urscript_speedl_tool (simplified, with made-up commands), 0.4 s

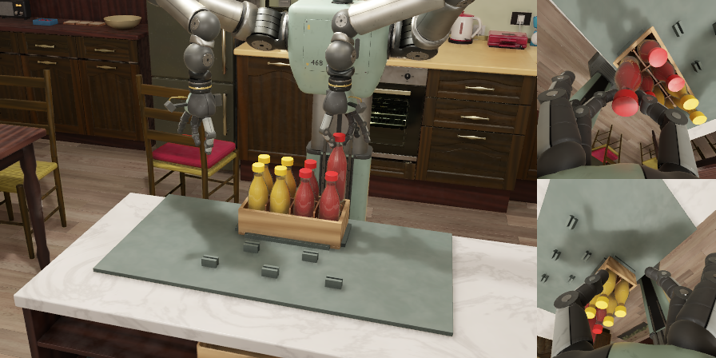R -170 554 1477, 1 100 0, -49 0 87, 53, tips 0 -36 145, 23 102 129, 0 35 147, -23 103 129. L 198 543 1484, 4 100 2, -87 5 -49, 19, tips 0 19 144, 23 -78 145, 0 -18 146, -23 -79 145. Base. Camera 824, 1 41 91, 100 -1 0

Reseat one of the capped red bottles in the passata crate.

right: speedl(in_tool([0.000, 0.000, 0.000, 0.00, 0.00, 0.00]), a=5)
right: rq_move(148)
right: set_thumb([0.000, 0.000, 0.000])
right: set_index([0.000, 0.000, 0.000])
right: set_middle([0.000, 0.000, 0.000])
right: set_ring([0.000, 0.000, 0.000])
left: speedl(in_tool([-0.001, 0.011, 0.126, 0.00, 0.00, 0.00]), a=5)
left: rq_move(246)
left: set_thumb([0.000, 0.000, 0.000])
left: set_index([0.000, 0.000, 0.000])
left: set_middle([0.000, 0.000, 0.000])
left: set_ring([0.000, 0.000, 0.000])
set_base([0.000, 0.000, 0.000])
